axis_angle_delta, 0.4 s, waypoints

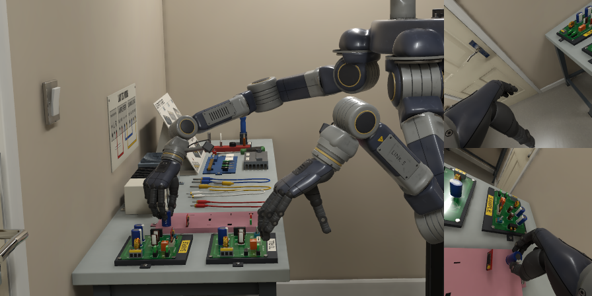R 616 -172 849, 0 0 -100, 64 77 0, 19, tips 15 30 124, 24 63 125, 6 64 125, -10 40 65, -21 39 59. L 402 430 956, 0 0 -100, -100 0 0, 96, tips 15 12 123, 21 -106 124, 4 -106 125, -13 -107 122, -28 -104 102. Base. Camera 692 1740 1339, -12 -98 -17, -99 13 -3

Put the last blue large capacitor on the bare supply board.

right position: 0.0 0.0 0.5; gripper: 0.3; thumb: 0.1 0.9 -0.2; index: -0.1 -0.5 -0.1; middle: 0.0 -0.4 -0.1; ring: 0.0 0.0 -0.5; little: 0.1 0.0 -0.4
left position: 0.0 0.0 0.0; rotation: 0.27 -0.90 -0.34 0.1
base: 0.0 0.0 0.0
